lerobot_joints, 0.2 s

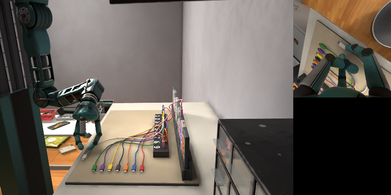R joints 6 -7 116 -63 -84 -114, 358 -193 51, 7 -45 -89, -14 88 -46, 28, tips 0 30 107, 16 9 152, -16 9 153. Torso joints 731. Base. Camera 759 -858 436, -23 93 -27, 97 24 -3
{"j1.pos": 6.3, "j2.pos": -7.0, "j3.pos": 116.0, "j4.pos": -63.1, "j5.pos": -83.8, "j6.pos": -113.6, "grip.pos": 19, "thumb_x.pos": 0.0, "thumb_y.pos": 29.8, "thumb_z.pos": 106.9, "index_x.pos": 16.0, "index_y.pos": 9.2, "index_z.pos": 152.4, "middle_x.pos": -15.5, "middle_y.pos": 9.0, "middle_z.pos": 152.7, "t1.pos": 730.8, "forward.pos": 0.0, "left.pos": 0.0, "turn_left.pos": 0.0}

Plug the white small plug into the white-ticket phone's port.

{"j1.pos": 6.2, "j2.pos": -7.0, "j3.pos": 115.9, "j4.pos": -63.2, "j5.pos": -83.8, "j6.pos": -113.5, "grip.pos": 16, "thumb_x.pos": 0.0, "thumb_y.pos": 18.8, "thumb_z.pos": 117.9, "index_x.pos": 17.0, "index_y.pos": 10.2, "index_z.pos": 144.4, "middle_x.pos": -17.5, "middle_y.pos": 10.0, "middle_z.pos": 144.7, "t1.pos": 730.8, "forward.pos": -0.1, "left.pos": 0.0, "turn_left.pos": 0.0}
